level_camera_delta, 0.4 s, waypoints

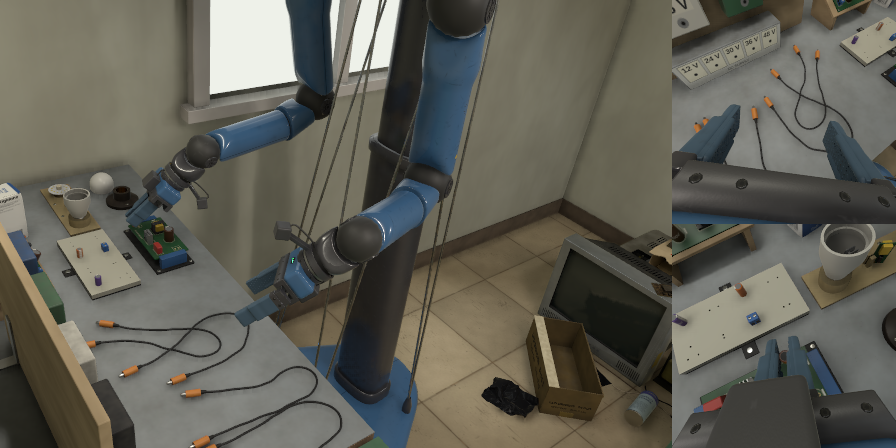R -371 835 1251, -66 71 -23, -33 0 94, 12. L -67 731 872, -77 64 -3, 7 13 99, 94. Base. Camera 901, 6 54 84, 99 -11 0

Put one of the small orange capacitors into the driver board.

R503502518500525501497 L500500500 B500500500
